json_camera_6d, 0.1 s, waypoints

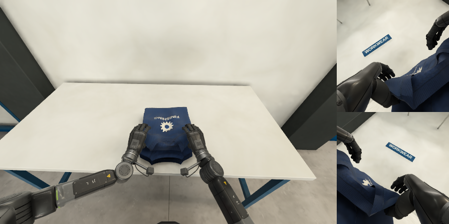R 89 117 711, -24 -11 96, -17 -97 -15, 51, tips 15 14 125, 21 80 125, 4 80 125, -13 80 122, -28 82 110. L -107 115 713, 20 -12 97, -15 98 15, 52, tips 15 -13 124, 21 -80 125, 4 -80 125, -13 -81 122, -28 -83 109. Base. Head 0 43. Camera 678, 0 -73 -69
{"right": {"position": [0.089, 0.117, 0.711], "rotation": [-0.955, 0.203, -0.216, -0.173, -0.973, -0.150], "gripper": 0.051, "thumb": [0.015, 0.014, 0.125], "index": [0.021, 0.080, 0.125], "middle": [0.004, 0.080, 0.125], "ring": [-0.013, 0.080, 0.122], "little": [-0.028, 0.082, 0.110]}, "left": {"position": [-0.107, 0.115, 0.713], "rotation": [0.968, 0.175, -0.180, -0.148, 0.977, 0.150], "gripper": 0.052, "thumb": [0.015, -0.013, 0.124], "index": [0.021, -0.080, 0.125], "middle": [0.004, -0.080, 0.125], "ring": [-0.013, -0.081, 0.122], "little": [-0.028, -0.083, 0.109]}, "base": [0.000, 0.000, 0.000], "head": [-0.001, 0.753]}

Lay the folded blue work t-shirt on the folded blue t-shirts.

{"right": {"position": [0.089, 0.121, 0.706], "rotation": [-0.950, 0.212, -0.229, -0.181, -0.972, -0.151], "gripper": 0.052, "thumb": [0.015, 0.014, 0.125], "index": [0.021, 0.080, 0.125], "middle": [0.004, 0.080, 0.125], "ring": [-0.013, 0.080, 0.122], "little": [-0.027, 0.082, 0.109]}, "left": {"position": [-0.107, 0.120, 0.707], "rotation": [0.968, 0.174, -0.181, -0.148, 0.978, 0.149], "gripper": 0.052, "thumb": [0.015, -0.013, 0.124], "index": [0.021, -0.080, 0.125], "middle": [0.004, -0.081, 0.125], "ring": [-0.013, -0.081, 0.122], "little": [-0.028, -0.083, 0.109]}, "base": [0.000, -0.001, 0.000], "head": [-0.001, 0.769]}
